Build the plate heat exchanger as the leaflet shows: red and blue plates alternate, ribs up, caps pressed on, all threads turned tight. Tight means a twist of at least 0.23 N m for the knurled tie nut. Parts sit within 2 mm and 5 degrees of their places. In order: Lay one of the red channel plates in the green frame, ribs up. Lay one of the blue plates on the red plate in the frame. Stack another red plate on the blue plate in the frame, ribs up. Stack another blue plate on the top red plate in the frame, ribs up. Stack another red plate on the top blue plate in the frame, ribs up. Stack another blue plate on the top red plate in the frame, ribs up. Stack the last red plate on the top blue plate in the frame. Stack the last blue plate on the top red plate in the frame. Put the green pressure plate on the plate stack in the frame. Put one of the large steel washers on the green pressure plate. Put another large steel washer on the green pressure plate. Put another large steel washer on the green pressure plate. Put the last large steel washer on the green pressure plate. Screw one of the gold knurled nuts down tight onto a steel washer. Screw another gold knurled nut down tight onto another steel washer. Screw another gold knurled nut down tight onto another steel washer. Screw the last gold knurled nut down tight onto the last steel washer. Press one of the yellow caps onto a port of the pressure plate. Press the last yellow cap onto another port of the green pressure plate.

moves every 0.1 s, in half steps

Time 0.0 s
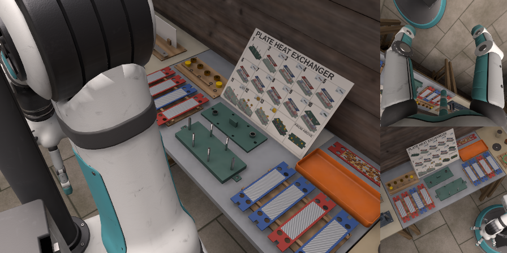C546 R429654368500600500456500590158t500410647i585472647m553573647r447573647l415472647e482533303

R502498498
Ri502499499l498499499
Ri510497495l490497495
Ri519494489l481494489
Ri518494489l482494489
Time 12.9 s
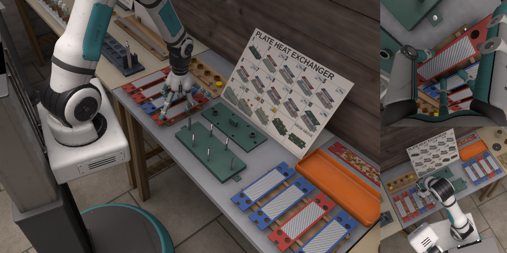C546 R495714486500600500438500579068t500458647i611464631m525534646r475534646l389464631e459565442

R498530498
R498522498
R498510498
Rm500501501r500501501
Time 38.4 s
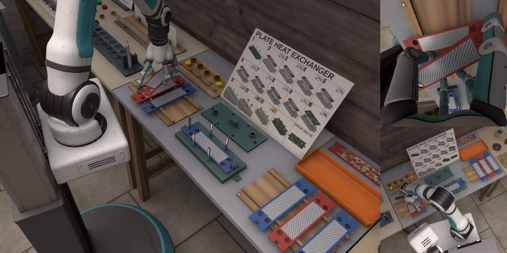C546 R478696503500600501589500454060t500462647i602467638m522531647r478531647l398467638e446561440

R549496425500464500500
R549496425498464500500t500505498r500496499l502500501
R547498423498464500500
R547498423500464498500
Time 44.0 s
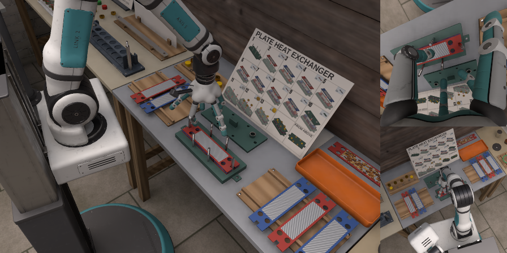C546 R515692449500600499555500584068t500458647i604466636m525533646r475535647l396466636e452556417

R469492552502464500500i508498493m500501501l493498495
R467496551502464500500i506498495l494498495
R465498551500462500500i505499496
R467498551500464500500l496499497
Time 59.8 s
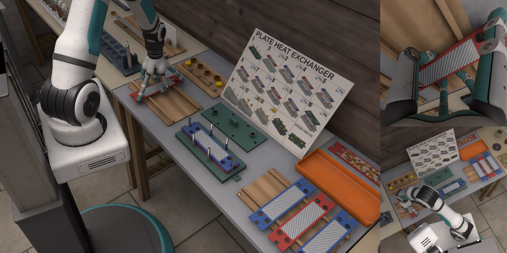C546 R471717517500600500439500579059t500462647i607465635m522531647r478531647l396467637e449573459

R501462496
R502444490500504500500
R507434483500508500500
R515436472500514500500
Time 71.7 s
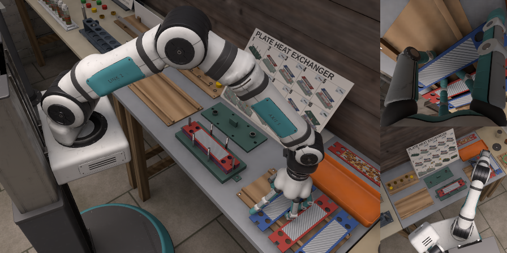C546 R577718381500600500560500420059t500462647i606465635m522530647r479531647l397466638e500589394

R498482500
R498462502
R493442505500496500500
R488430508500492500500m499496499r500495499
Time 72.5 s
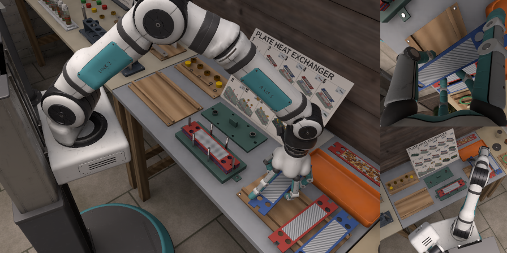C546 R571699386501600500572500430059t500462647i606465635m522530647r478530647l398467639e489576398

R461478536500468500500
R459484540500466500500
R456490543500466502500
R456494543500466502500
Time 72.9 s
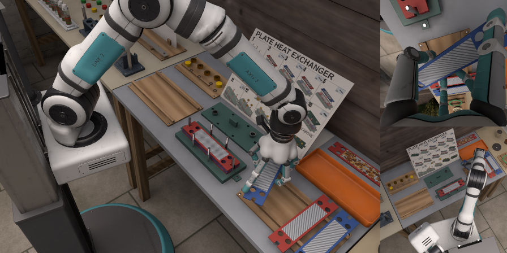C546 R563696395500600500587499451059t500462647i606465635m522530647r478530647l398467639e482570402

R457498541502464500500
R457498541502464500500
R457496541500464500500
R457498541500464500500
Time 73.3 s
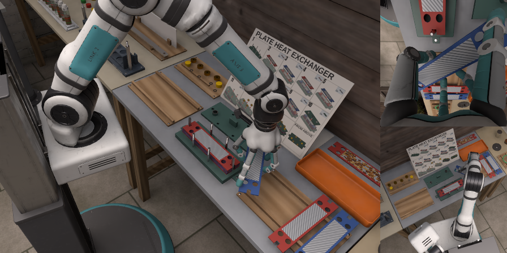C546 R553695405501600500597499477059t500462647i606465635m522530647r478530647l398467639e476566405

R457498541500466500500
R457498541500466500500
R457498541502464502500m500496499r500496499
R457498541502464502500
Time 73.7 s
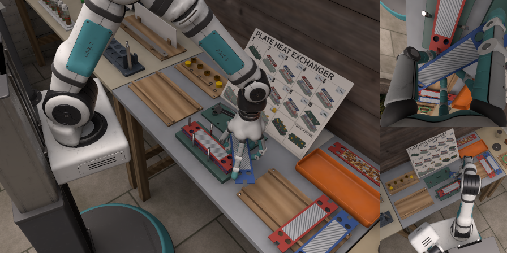C546 R544696414500600500600500504059t500462647i606465635m522530647r478530647l398467639e470562409

R457498541500466500500
R457498541500466500500
R457498541500464500500
R457498541502464500500
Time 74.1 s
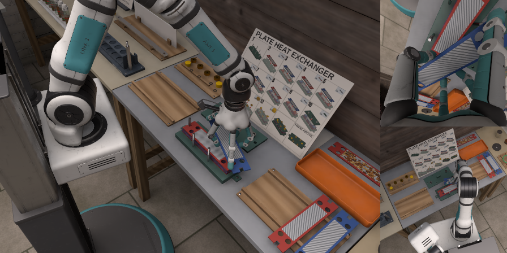C546 R535696424500600499595500530059t500462647i606465635m522530647r478530647l398467639e465560412

R457496541502464500500
R457498539500466500500
R462498534500470500500
R469500529502474502500
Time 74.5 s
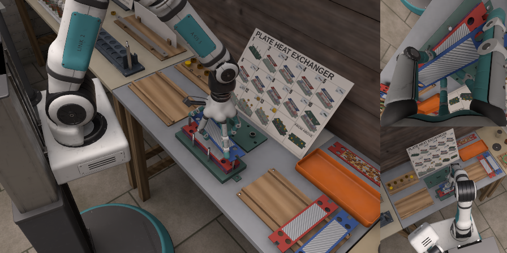C546 R526696433501600500584500554059t500462647i606465635m522530647r478530647l398467639e459558414

R479504519502482502500
R488508508500492500500
hold
hold
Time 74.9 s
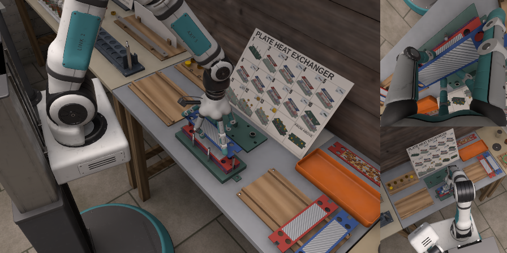C546 R523697436500600500579500561059t500462647i606465635m522530647r478530647l398467639e459558415

R498498498502500500500
hold
R498498498500500500500
hold
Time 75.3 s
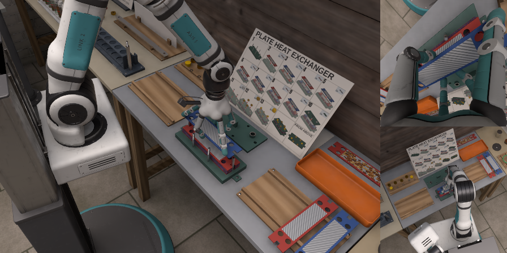C546 R523697436500600500579500561059t500462647i606465635m522530647r478530647l398467639e459558415

R500500498
R500508498
R501520496500502500500
R500528498
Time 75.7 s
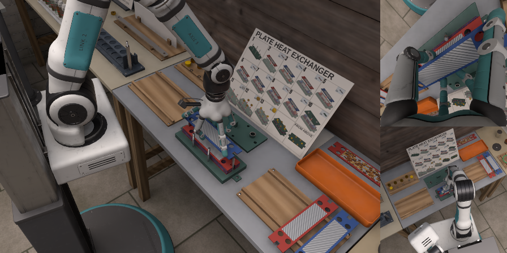C546 R523699436500600500580500561059t500462647i606465635m522530647r478530647l398467639e461559416

R498530498
R498532498
R498536498
R498536498
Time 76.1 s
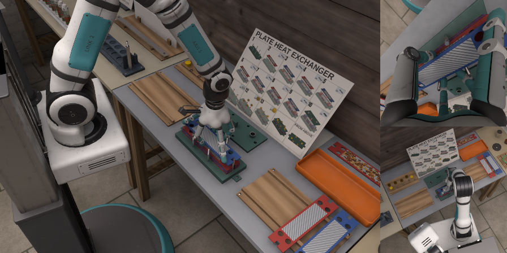C546 R523707436500600500580500560059t500462647i606465635m522530647r478530647l399467639e467562418

R498534498t500504498m500498499r500497499l496499497
R498520498t500501500m500499500r500499500l499500499
Rt500499500m500501500r500501500l499500500
Rr499501500
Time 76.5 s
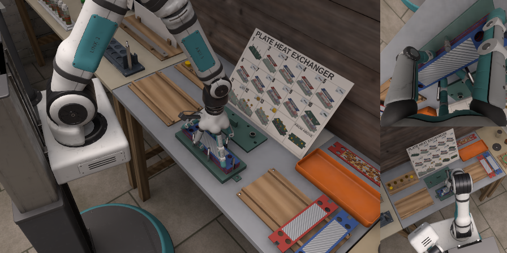C546 R523712435500600500580500560060t500461647i606465635m522530647r479531647l398467638e471563419

Rt500499500m501501500
Rt500499500r498501500l499500499
Rt500497500m503502500r497503500l498499498
Rt500497500m502503500r496503500l497499498
Rr496503500l502501502
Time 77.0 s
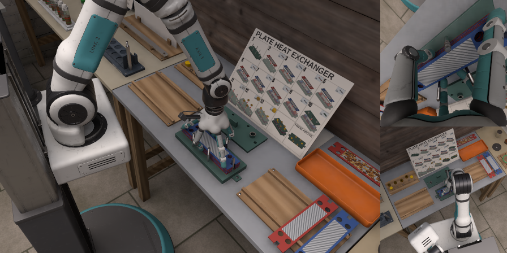C546 R523712435500600500580500560066t500458647i606465635m524532647r476534647l396466636e471564419

Rr498501500l501500501
Rl504501503
hold
Rl502501501
Rl500501500
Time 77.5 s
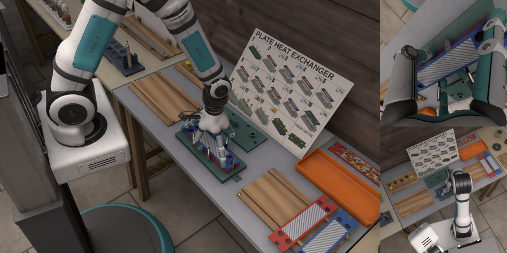C546 R523712435500600500580500560069t500457647i606465635m525534647r475535647l397466638e471564419

Rr500499500l502501502
R498496498
R498480498l503502502
R500462498r500499500
R503444494500504500500l502501501
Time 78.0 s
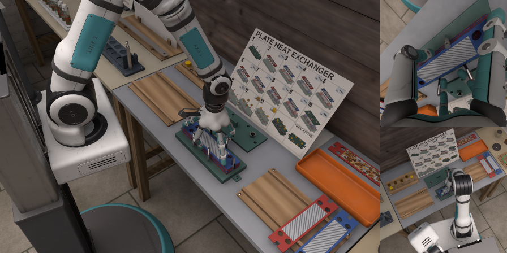C546 R523708435500600500580500560069t500457647i606465635m525534647r475535647l400468640e467562418

R511434486500508500500l501500501
R526442468500520500500
R543458450500530500500
R552478442500536500500i502499498r498500500l495498496
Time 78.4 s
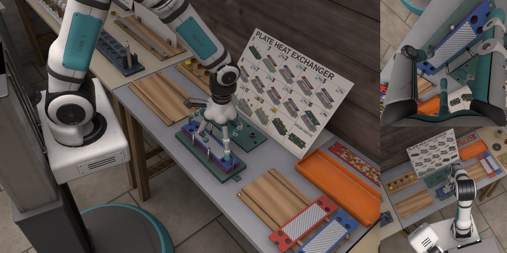C546 R529696429500600500587500549069t500457647i606465635m525534647r476534647l400468640e461559413

R554490442500538500500t500501500i504499496l491497493
R552496444500536500500i506498495
R552498442500536500500l492497493
R552500442500536500500i504499497l494498495
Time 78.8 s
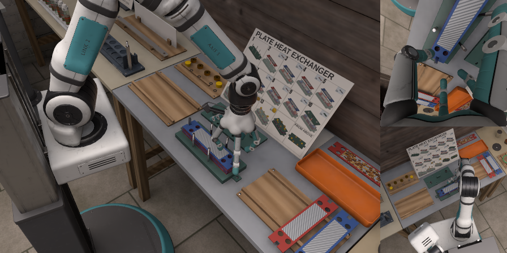C546 R541695417500600501598500522069t500458647i611464631m525534647r475534647l392465633e468561409

R552500442498536500500
R550498444498536500500
R550498444500538498500
R550498442500538498500i501500499
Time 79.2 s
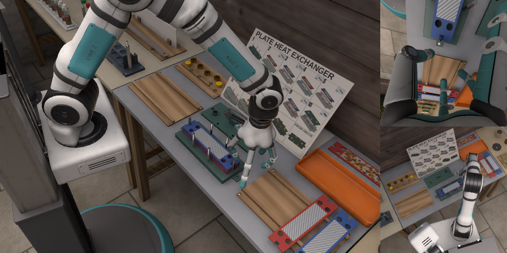C546 R552695404500600501600500494069t500458647i612464630m525534647r475534647l388463630e476565405

R552498442498536500500
R552498444498536500500
R552500444500536498500i502499498
R550500444500536498500
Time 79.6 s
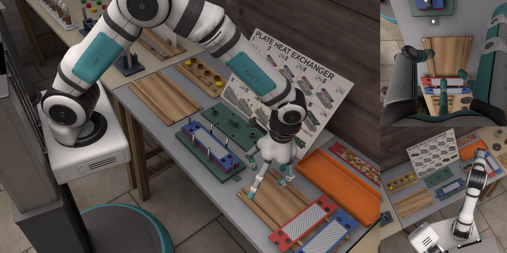C546 R564695392500600501594500466069t500458647i611464631m525534647r475534647l388463630e483571400

R552498444498536500500
R552498444498536500500i501500499
R550500444500536498500
R550504444500536498500
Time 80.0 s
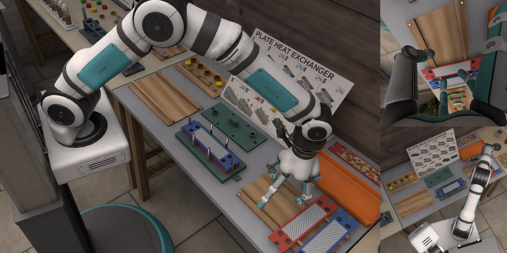C546 R576695379500600500581500441068t500458647i612464630m525534647r475534647l388463630e491578394

R550512444500536500500
R547532449500534500500i502499498
R540548456498528498500
R523550473498518498500
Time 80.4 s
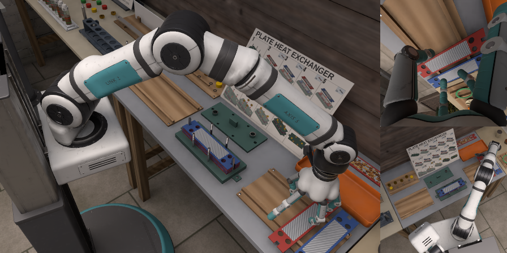C546 R587702368499600500564501423068t500458647i612464630m525534647r475534647l388463630e500590388

R508540489i501500499
R500520500
R498504502
hold
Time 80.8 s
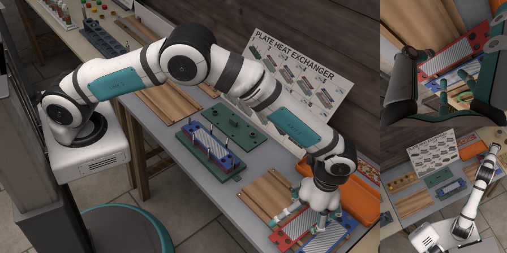C546 R588708366500600500561500421068t500458647i613464629m525534647r475534647l388463630e502594387

hold
R500510498500502500500
R503522496500504500500
R503532496500504500500
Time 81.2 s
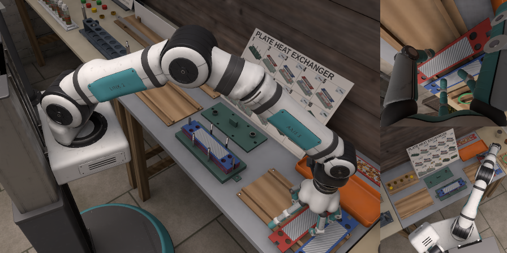C546 R589710366500600500560500420068t500458647i613463629m525534647r475534647l388463630e503596387

R500536498
R498530500
R498520500
R498510500t500500499
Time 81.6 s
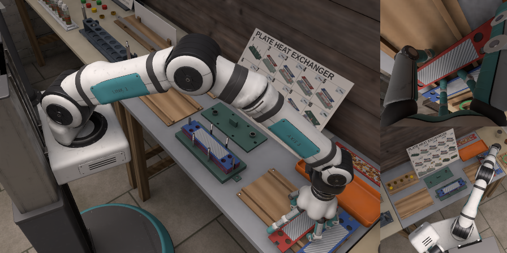C546 R589717365500600500559500420068t500458647i613463629m524533646r475534647l388463630e505600386

R498502500
hold
Rt500505500m498498500r502497500
Rt500504500m497496500r503496500
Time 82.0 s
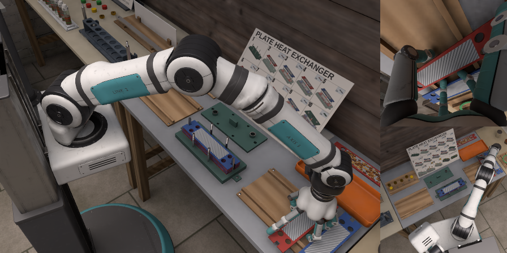C546 R589718365500600500559500420065t500460646i613464629m524533647r476533647l388463630e505600386

Rt500504500r503496500
Rt500499500m497496500r503496500
Rt500501500m499499500r501499500
Rt500505499i497501503m498497499r502498499l502501502
Ri495502505m499498499l504501504
Ri494502505m499497499r502497499l505502505
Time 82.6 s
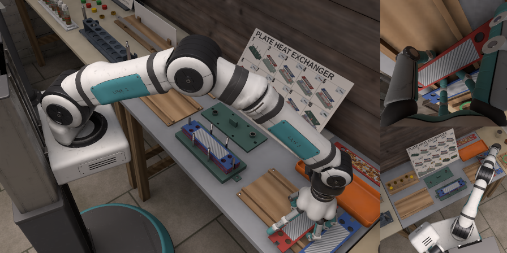C546 R589718365500600500559500420060t500461647i611464631m522530647r478531647l389464631e505600386

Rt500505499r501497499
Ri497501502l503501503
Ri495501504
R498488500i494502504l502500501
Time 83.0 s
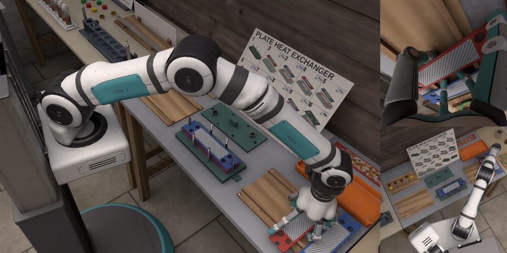C546 R589718365500600500559500420059t500462647i606466635m522530647r478530647l393465635e505600386

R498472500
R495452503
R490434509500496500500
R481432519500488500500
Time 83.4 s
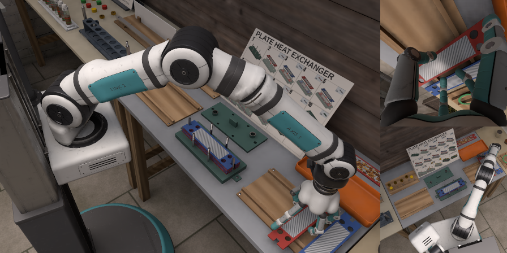C546 R588709366500600500560500420055t500465646i600468639m521528646r479529646l399467639e502594387

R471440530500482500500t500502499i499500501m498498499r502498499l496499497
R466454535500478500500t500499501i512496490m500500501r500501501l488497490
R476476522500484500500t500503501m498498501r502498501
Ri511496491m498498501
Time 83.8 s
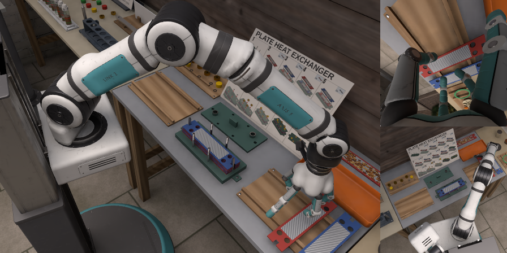C546 R582699372501600500571500429053t500466646i608465633m520527647r479528646l392465634e496585391

Rt500504500m497496500r503496500
R498498500500500500500i501499500m498498500r501499500l497499497
Rt500495500i501500500m503504500r498503500
R498494500t500491500m505508500r495507500
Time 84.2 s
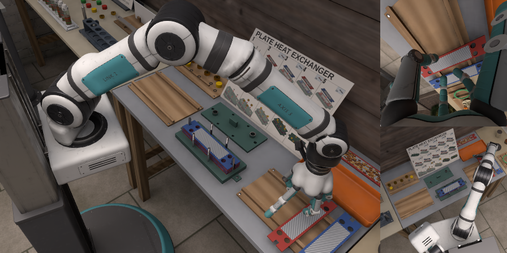C546 R582699372500600500571500430047t500469646i613463629m518525647r481526647l389464631e496585391

R498488500t500489500m506509500r494508500
R498480500
R498482502
hold
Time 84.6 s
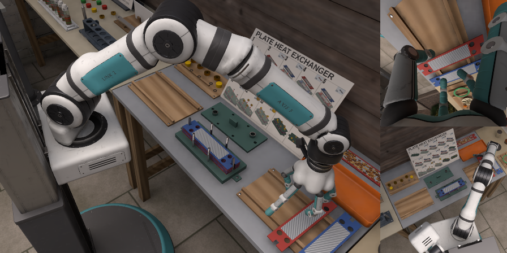C546 R582696372500600500571500429067t500458647i612464630m524533647r476533647l389464631e495584391

hold
R498498500
hold
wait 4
R503486494500504500500
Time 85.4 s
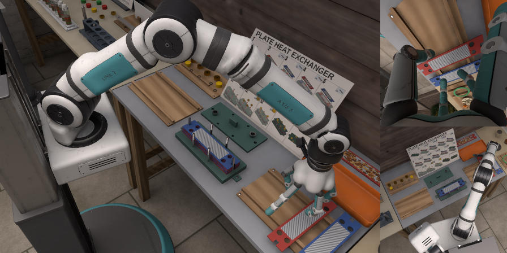C546 R582696372500600500571500429068t500458647i612464630m524534647r475534647l389464631e495584391

R508476487500508500500
R518486479500514500500
R523508473500520500500
R520540479500518500500
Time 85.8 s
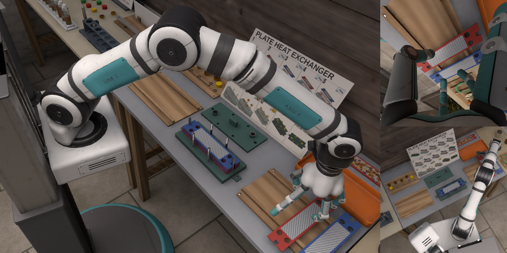C546 R587696367500600500562500421068t500458646i612464630m524534647r475534647l389464631e497587389

R513562486500510500500
R503560492500504500500
R498542498
R498520502
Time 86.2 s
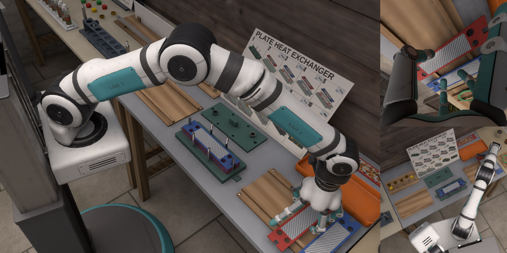C546 R588707366499600500559501419068t500458647i612464630m524534647r475534647l389464631e502594387

hold
hold
hold
hold
R500510500
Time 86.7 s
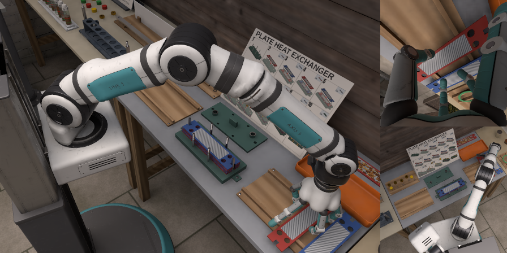C546 R588708366500600500559500419068t500458646i612464630m524534647r475534647l389464631e502594387

R500524502
R498534502
R498534502
R498528500
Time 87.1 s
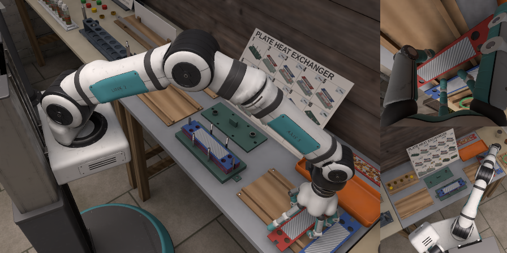C546 R588715366500600500559500419068t500458647i612464630m524534647r475534647l389464631e504598387

R498520500
hold
hold
Rt500502500m499498500r501499500
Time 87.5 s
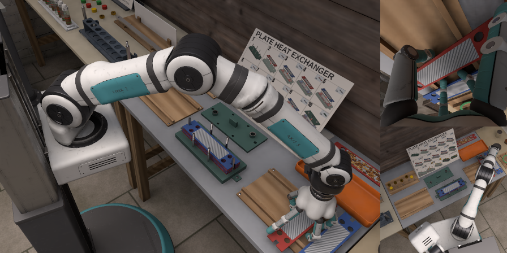C546 R588717366500600500559500419068t500458647i612464630m524534647r475534647l389464631e505599387

Rt500505500m497495500r503496500
R498498502
Rt500499500m497496500r503496500
Rt500498500m500499500r501499500
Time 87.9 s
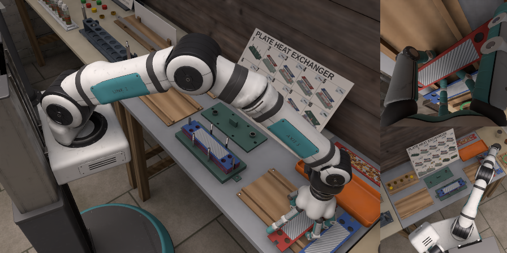C546 R588717366500600500559500419061t500460647i612464630m522530647r478531647l389464631e505599387

Rt500504499i499500500m498497499r502498499l499499499
Rt500506499i497501502r502498499l502500502
Ri496501503m498497499l503501503
Ri498501502r501497499l504501504
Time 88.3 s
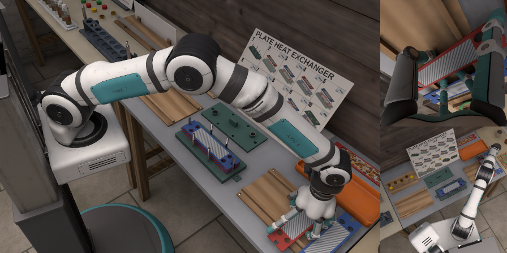C546 R588717366500600500559500419059t500461647i606466636m521530647r479530646l390464632e505599387

Ri499500500m498496499l504501503
hold
R498494500l502501502
R498480500i496501503l504501503
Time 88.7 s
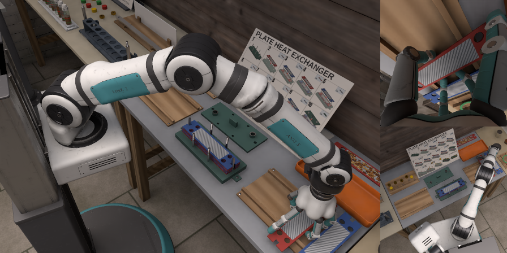C546 R588717366500600500559500420059t500461647i605466636m521530647r479530646l394465635e505599387

R496462501
R491444507500498498500i495502503l501500501
R486432514500492500500i497501502l501501500
R478434523500484500500
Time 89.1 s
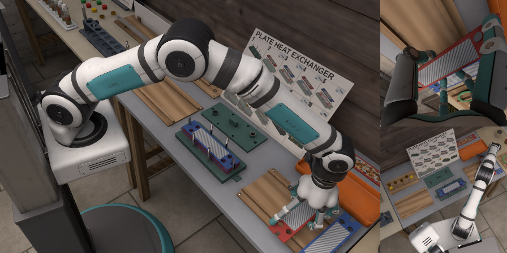C546 R586705368500600500563500422059t500461647i601467639m521530647r479530646l397466637e501592388

R468446533500478500500l500501500
R461460538500476500500l503501502
R458470542500474500500
R454480547500470502500
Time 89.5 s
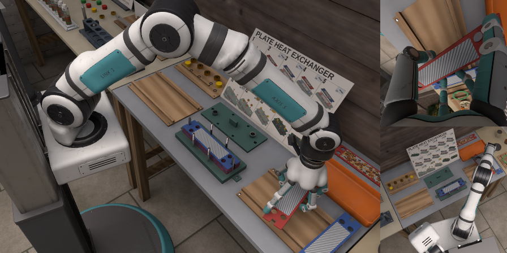C546 R578697377501600500577499436059t500461647i601467639m521530647r479530646l398467638e494581393

R451484553500466502500
R448490554500464500500
R446494554500464500500
R446496554500464500500
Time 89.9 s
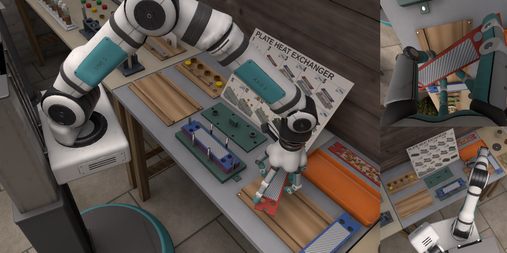C546 R567696389501600500591499459059t500461647i601467639m521530647r479530646l399467638e486573398

R446498554500464500500
R446498554500464502500
R449498552502464502500
R449498552502464500500
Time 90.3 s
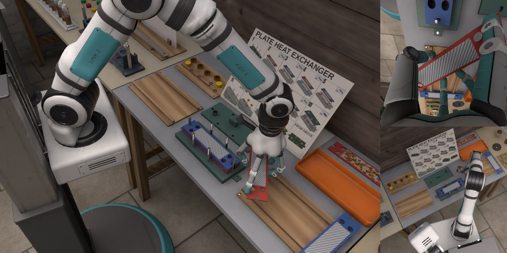C546 R556696401500600500599500486059t500461647i601467639m521530647r479530646l399467638e479568403

R446498554500464500500
R446498554500466500500
R449498552500466500500
R449498552502464502500
